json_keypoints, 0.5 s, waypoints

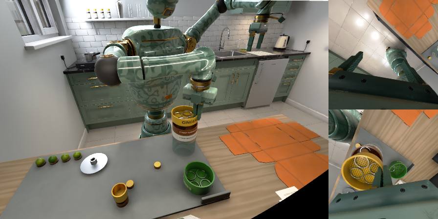R 489 -150 1044, 1 0 -100, 94 34 1, 3. L 424 393 1232, 0 0 -100, 0 -100 0, 110. Base. Camera 781 -557 1366, -66 55 -51, 64 77 -2
{"right": {"points": [487.8, -150.2, 1163.7, 478.0, -153.9, 1043.6, 500.0, -146.0, 1043.8]}, "left": {"points": [423.9, 392.5, 1351.6, 424.1, 327.9, 1231.4, 424.0, 457.9, 1231.8]}, "base": [0.0, 0.0, 0.000]}

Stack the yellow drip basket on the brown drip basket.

{"right": {"points": [481.6, -137.9, 1165.5, 473.1, -140.7, 1045.4, 491.9, -133.8, 1045.6]}, "left": {"points": [423.9, 392.2, 1351.7, 424.1, 327.5, 1231.6, 424.0, 457.5, 1231.9]}, "base": [0.0, 0.1, 0.000]}
